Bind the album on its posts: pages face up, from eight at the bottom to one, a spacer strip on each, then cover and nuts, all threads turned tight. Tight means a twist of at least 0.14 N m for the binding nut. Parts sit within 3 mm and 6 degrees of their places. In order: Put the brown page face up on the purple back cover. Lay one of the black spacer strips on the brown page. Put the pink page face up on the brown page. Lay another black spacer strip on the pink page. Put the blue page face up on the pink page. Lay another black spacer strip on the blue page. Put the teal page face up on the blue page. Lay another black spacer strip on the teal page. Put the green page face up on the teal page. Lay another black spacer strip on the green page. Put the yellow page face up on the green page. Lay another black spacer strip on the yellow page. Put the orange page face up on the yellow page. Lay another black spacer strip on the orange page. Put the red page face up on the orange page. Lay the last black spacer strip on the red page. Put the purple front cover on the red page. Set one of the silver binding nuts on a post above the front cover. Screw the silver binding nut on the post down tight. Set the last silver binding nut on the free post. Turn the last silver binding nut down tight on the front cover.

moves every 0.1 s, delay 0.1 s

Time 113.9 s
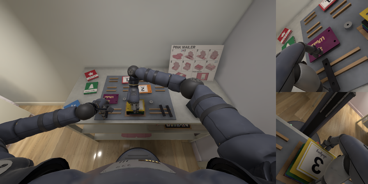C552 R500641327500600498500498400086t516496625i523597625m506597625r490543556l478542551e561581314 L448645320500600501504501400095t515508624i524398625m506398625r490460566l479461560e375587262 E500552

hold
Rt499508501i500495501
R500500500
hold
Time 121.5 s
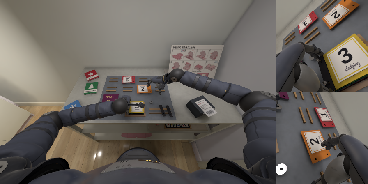C552 R533636358499600501429499570095t515492624i524602625m506602625r490540566l479540559e614578293 L485646328500600501501501400088t515505624i524402625m506402625r490459560l479460554e406606286 E500552

Lt500503500i500496500m500496500
Lt500503500
Li500498500r500500502l500500502
L500500500r500499503l500500503
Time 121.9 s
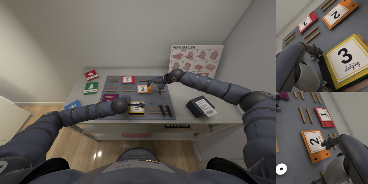C552 R533636358499600501429499570095t515492624i524602625m506602625r490540566l479540559e614578293 L485646328500600501501501400095t515508624i524398625m506398625r490459560l479460554e406607286 E500552

Lr500500504l500500503
hold
Lr500500502l500500502
Lr500500502
hold
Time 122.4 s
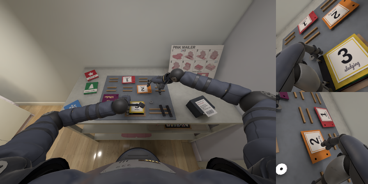C552 R533636358499600501429499570095t515492624i524602625m506602625r490540566l479540559e614578293 L485646328500600501501501400096t515509624i524397625m506398625r490459564l478460558e406607286 E500552

L500499500l501501501e499497503
L500495500r500501501
R499500500 L499489503500501500500
R497502502500503500500 L495480511500505500500
R492505506500509500500 L490474521500510500500
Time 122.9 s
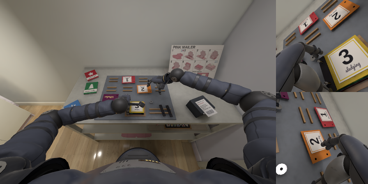C552 R532636358499600501429499570095t515492624i524602625m506602625r490540566l479540559e614578293 L485644328500600501501501400096t515509624i524397625m506398625r490460566l479461559e406605287 E500552

R481510515500521499500 L484479534500516500500
R470515524500532499500 L479489544500520500500
R464517529500538500500 L476496549500522499500e478473500
R464516529500538500500 L476499550500523499500
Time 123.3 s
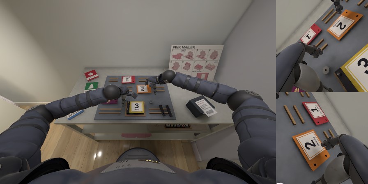C552 R525640364500600501452499588095t515492624i524602625m506602625r490540566l479540559e604583299 L479636342499600501479501402096t515509624i524397625m506398625r490460566l479461559e398595289 E500552

R474512520501528500500e454512517 L476500550500523499500
R486507511501517500500 L477500550500523499500
R495503505 L478499548501521500500
R499502501500502500500 L481499544501519500500
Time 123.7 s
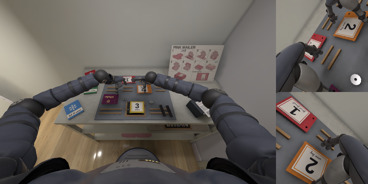C552 R514645373499600501491499600095t515492624i524602625m506602625r490540566l479540559e586590305 L470636363500600500448500415096t515509624i524397625m506398625r490460566l479461559e394586291 E500552

L485499532501515500500
L491500519501509499500
L496500508501504500500
hold
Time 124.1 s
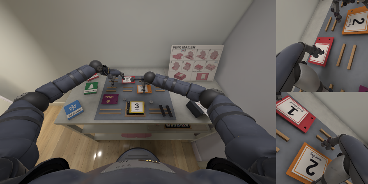C552 R514645373499600501493499600095t515492624i524602625m506602625r490540566l479540559e585590305 L463635377501600501431501428096t515509624i524397625m506398625r490460566l479461559e398584296 E500552

L500500499
L500501499500500500500
hold
hold
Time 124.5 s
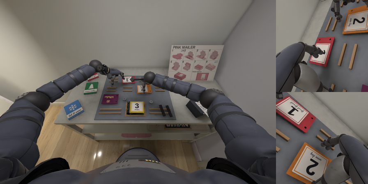C552 R514645373499600501493499600095t515492624i524602625m506602625r490540566l479540559e585590306 L462635377501600501430501429096t515509624i524397625m506398625r490460566l479461559e398584296 E500552

R500501499
R500504498
R500510498
R500513500
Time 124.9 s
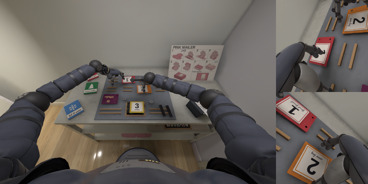C552 R514647373500600501493499600095t515492624i524602625m506602625r490540566l479540559e585590305 L462636377501600501430501429096t515509624i524397625m506398625r490460566l479461559e398584296 E500552

R500513500
R500511500
hold
R500502500
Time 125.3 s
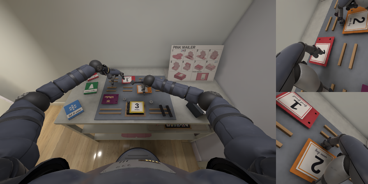C552 R514652373500600501493499600095t515492624i524602625m506602625r490540566l479540559e584593304 L462636377501600501430501429096t515509624i524397625m506398625r490460566l479461559e399584296 E500552

hold
Rt500506500i500495500m500495500
hold
Rt500505500i500495500m500494500
Ri500500501m500499500
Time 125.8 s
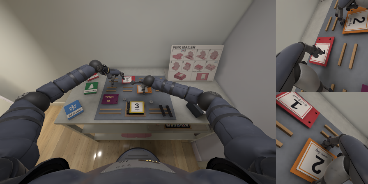C552 R514652373500600501493499600088t515496624i524598625m506598625r490540566l479540559e584593304 L462636377501600501430501429096t515509624i524397625m506398625r490460566l479461559e398584296 E500552

Rt500507502i500498501m500497501r500500498l500500499
Rt500509502i500497501r500500497l500500497
Ri500496501
Rt500509501i499495501m500495500r500500497l501500497
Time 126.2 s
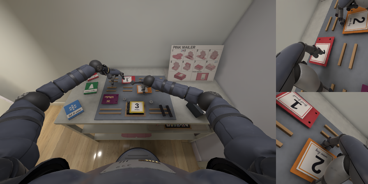C552 R514652373500600501493499600087t515497625i524598626m506598626r490540564l479540557e584593304 L462636377501600501430501429096t515509624i524397625m506398625r490460566l479461559e398584296 E500552

Rt500508501r500500497
Rl501501498
Ri500496500r500500497l500500498
R500497499
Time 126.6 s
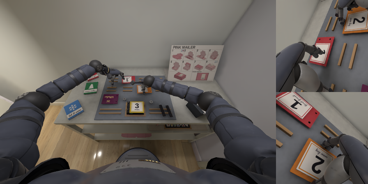C552 R514652373500600501493499600086t515497625i523598626m506598625r490540561l479540555e584593304 L462636377501600501430501429096t515509624i524397625m506398625r490460566l479461559e398584296 E500552

R500493499r500501497l500500498
R499484497500494500500
R497473492500485500500
R496467486500474500500r500501498l500501499
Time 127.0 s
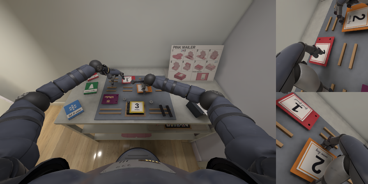C552 R513647372500600501487499599086t515497625i524598625m506598625r490541558l479540553e585592304 L462636377501600501430501429096t515509624i524397625m506398625r490460566l479461559e399584296 E500552

R495469481500463500500e526475500
R494478477500456500500
R493488476500454500500r499501499l500501499
R492496476500454500500
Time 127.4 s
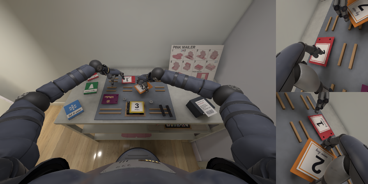C552 R511636364500600501436499577086t515497625i524598625m506598625r490542557l478541552e595583304 L462635377501600501430501429096t515509624i524397625m506398625r490460566l479461559e398584296 E500552

R492499477499454501500
R493500477499454501500
R492500477500454501500
R492501476500453500500
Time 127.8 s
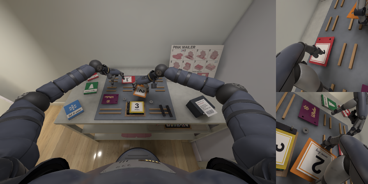C552 R508635353499600501402499520086t515497625i524598625m506598625r490542556l478542551e597580304 L462635377501600501430501429096t515509624i524397625m506398625r490460566l479461559e398584296 E500552

R492500476500452500500
R491500475499453500500
R491501475499453500500e467498513
R492501475500453500500e465496513
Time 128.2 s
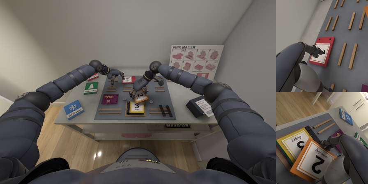C552 R504635343499600500412499453086t515497625i524598625m506598625r490542556l478542551e587583308 L462635377501600501430501429096t515509624i524397625m506398625r490460566l479461559e398584296 E500552

R493500476500453500500e464496511
R493500476500453499500e462495510
R493500476500454499500e464494508
R493500480500461500500e470495505
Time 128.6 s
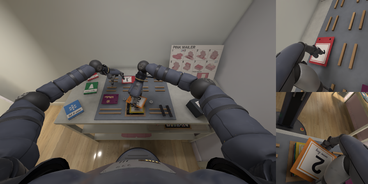C552 R501636333499600499463499407086t515497625i524598625m506598625r490542556l478542551e572581313 L462635377501600501430501429096t515509624i524397625m506398625r490460566l479461559e398584296 E500552

R495500486500472500500
R498500491500483499500
R500500496500492499500
R500500499
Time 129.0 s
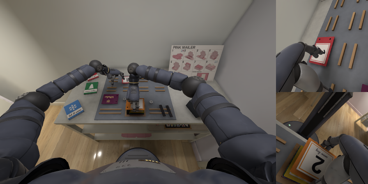C552 R500636327500600499500499400086t515497625i524598625m506598625r490542556l478542551e563579314 L462636377501600501430501429096t515509624i524397625m506398625r490460566l479461559e399584296 E500552

hold
hold
R500501500
R500503501
R501506501
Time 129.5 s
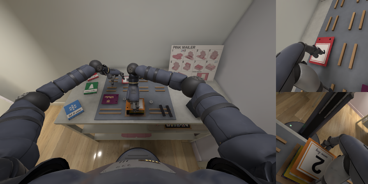C552 R500636327500600499500499400086t515497625i524598625m506598625r490542556l478542551e562579314 L462636377501600501430501429096t515509624i524397625m506398625r490460566l479461559e399584296 E500552

R501509500
R500511500
R500511500
R500509500
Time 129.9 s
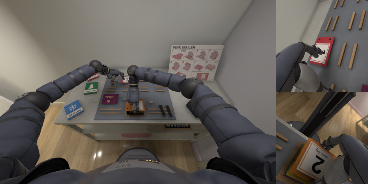C552 R500640327500600499500499400086t515497625i524598625m506598625r490542556l478542551e561581314 L462636377501600501430501429096t515509624i524397625m506398625r490460566l479461559e398584296 E500552

R500506500
hold
hold
hold
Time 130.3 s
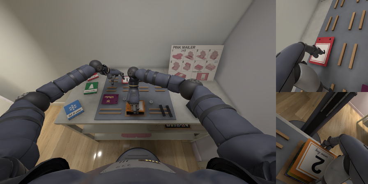C552 R500642327500600499500499400086t515497625i524598625m506598625r490542556l478542551e561582313 L462636377501600501430501429096t515509624i524397625m506398625r490460566l479461559e399584296 E500552

R500499500
R500497500
R500495500
R500494500
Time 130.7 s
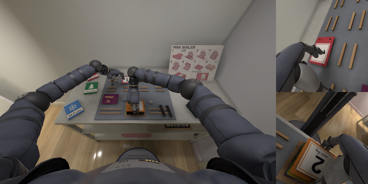C552 R500641327500600499500499400086t515497625i524598625m506598625r490542556l478542551e561582313 L462636377501600501430501429096t515509624i524397625m506398625r490460566l479461559e399584296 E500552

R500496500
R500498500
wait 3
R500500499
hold
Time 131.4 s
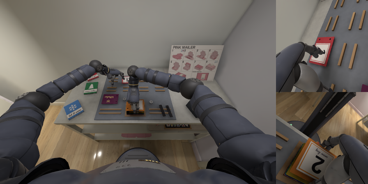C552 R500640328500600499500499400086t515497625i524598625m506598625r490542556l478542551e561582313 L462636377501600501430501429096t515509624i524397625m506398625r490460566l479461559e399584296 E500552

R501502499t501508501i500495501r500501500
R501504500
R500506500
R499505500
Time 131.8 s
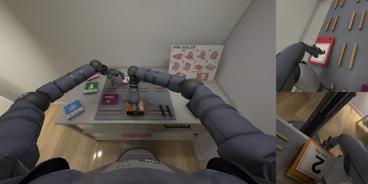C552 R500641327500600499500499400086t515497625i524598625m506598625r490543556l478542551e561582313 L462636377501600501430501429096t515509624i524397625m506398625r490460566l479461559e399584296 E500552

R500503500
hold
hold
R500500499
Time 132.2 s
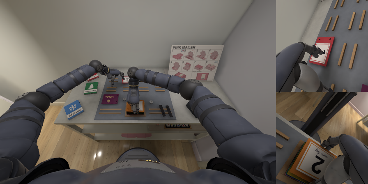C552 R500642327500600499500499400086t515496625i524597626m506597625r490543556l478542551e561583313 L462636377501600501430501429096t515509624i524397625m506398625r490460566l479461559e399584296 E500552

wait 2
R500503500
R500506500t500508501i500496501m500497500
R500508500t500507501l500500501
R501508500t500505501i500497501m500498500
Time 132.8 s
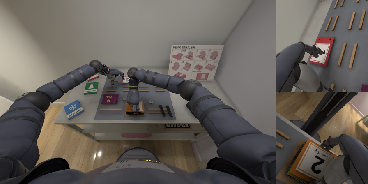C552 R500644327500600499500499400086t515497625i524598626m506597625r490543556l478542551e561583313 L462636377501600501430501429096t515509624i524397625m506398625r490460566l479461559e399584296 E500552

R501506500t500501500i500499500m500499500l501500500
Rt500499500i500501500m500501500l500500499
Rt500498500i500502500m500502500
Rt501497500i500503500m500504500
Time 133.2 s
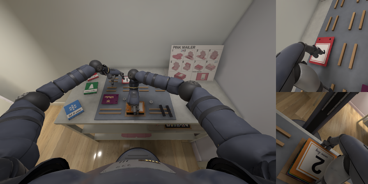C552 R500646327500600499500499400088t515495624i524598626m506598625r490543556l478542551e560585312 L462636377501600501430501429096t515509624i524397625m506398625r490460566l479461559e399584296 E500552

hold
Rr500499502l501500501
Rt500499500m500501500r500498503l501498505
Ri500501500r500498507l501499503
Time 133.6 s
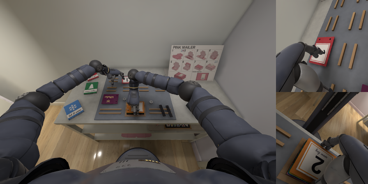C552 R500646327500600499500499400094t516492624i524601626m506601625r490543556l478542551e560585312 L462636377501600501430501429096t515509624i524397625m506398625r490460566l479461559e399584296 E500552

Rr500500504l501498505
Rr500500504l500500503
Rl500500503
Rr500500502l500500502
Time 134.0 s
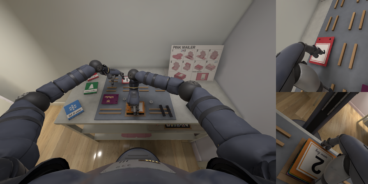C552 R500646327500600499500499400096t515491624i524603625m506602625r490542562l478540556e560585312 L462636377501600501430501429096t515509624i524397625m506398625r490460566l479461559e399584296 E500552

R500499500r500500502
R500495500e502494502
R501489500500503500500r500499501l501500501
R506484499500511500500r500499501
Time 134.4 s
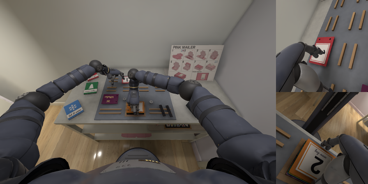C552 R500645327500600499500499400096t515492624i524602625m506602625r490541565l478540558e560584313 L462636377501600501430501429096t515509624i524397625m506398625r490460566l479461559e399584296 E500552

R511482498500520501500
R518488499500532501500l500499501
R523496499500541500500e557505486
R526500498499545500500e562504480
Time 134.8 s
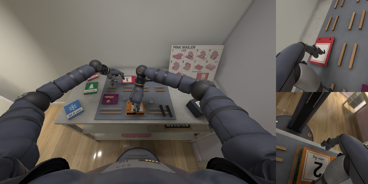C552 R506639327500600499464499407096t515491624i524602625m506602625r490540566l479539559e574583312 L462635377501600501430501429096t515509624i524397625m506398625r490460566l479461559e399584296 E500552

R526499498499547500500
R525500497500547500500
R525500498500547500500
R525500498500547501500
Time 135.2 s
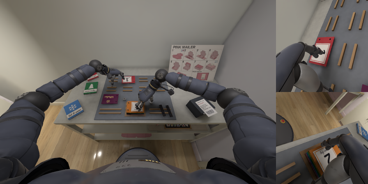C552 R516639326500600500413500451096t515491624i524602625m506602625r490540566l478539560e599584301 L462635377501600501430501429096t515509624i524397625m506398625r490460566l479461559e398584296 E500552

R525500498500546501500e544490465
R525500498500545500500
R524500498499545500500
R523500497499546501500e524506465
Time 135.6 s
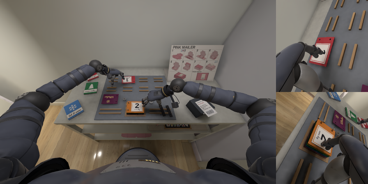C552 R527639326500600501402499518096t515491624i524602625m506602625r490540566l478539560e618581287 L462635377501600501430501429096t515509624i524397625m506398625r490460566l479461559e398584296 E500552

R524500498500547500500e517513467
R525501498500547500500
R525501499500547500500
R523507499500544499500
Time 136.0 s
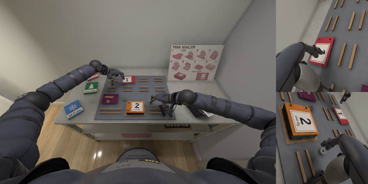C552 R537639324499600501435499576096t515491624i524602625m506602625r490540566l478539560e626584273 L462635377501600501430501429096t515509624i524397625m506398625r490460566l479461559e398584296 E500552

R520513499500539499500
R514515500500528500500
R508513500500516500500
R504507500
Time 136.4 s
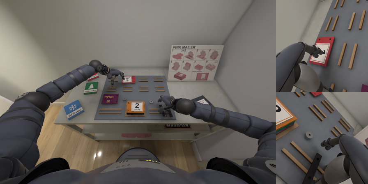C552 R545644324499600502479498598096t515491624i524602625m506602625r490540566l478539560e626591268 L462635377501600501430501429096t515509624i524397625m506398625r490460566l479461559e398584296 E500552

R501503500
R500501500500500499500
R500500500
hold
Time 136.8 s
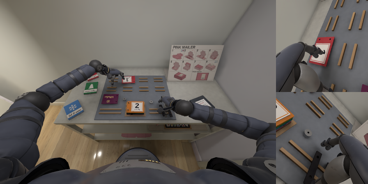C552 R546645324500600502482498598096t515491624i524602625m506602625r490540566l478539560e625592268 L462635377501600501430501429096t515509624i524397625m506398625r490460566l479461559e398584296 E500552

hold
R500502499
R500505498
R500510498499500500500
R500513499
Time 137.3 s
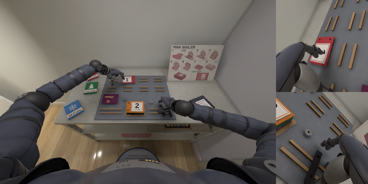C552 R546646324500600502482498598096t515491624i524602625m506602625r490540566l478539560e625593267 L462635377501600501430501429096t515509624i524397625m506398625r490460566l479461559e398584296 E500552

R500513499
R500510499
R500506500
hold
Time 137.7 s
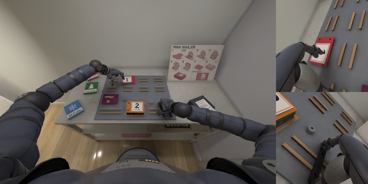C552 R546651323500600501482499598096t515491624i524602625m506602625r490540566l478539560e625594266 L462635377501600501430501429096t515509624i524397625m506398625r490460566l479461559e398584296 E500552

hold
Rt500504500i500498500m500496500
Rt500505500i500497500m500495500
Rt500505500i500497500
